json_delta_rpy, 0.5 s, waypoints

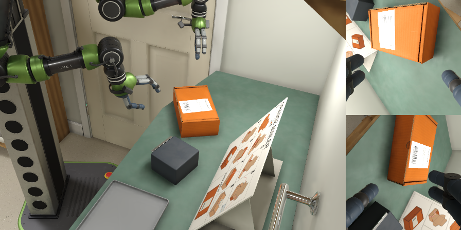R 379 -128 174, 66 34 -67, 59 31 74, 64, tips 0 -41 146, 12 40 147, -12 40 147. L 574 137 203, 2 -64 -77, -3 77 -64, 100, tips 0 59 145, 12 -58 147, -12 -58 147. Base. Camera 437 -1145 908, 2 78 -62, 100 -1 2

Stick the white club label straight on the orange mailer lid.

{"done": true}
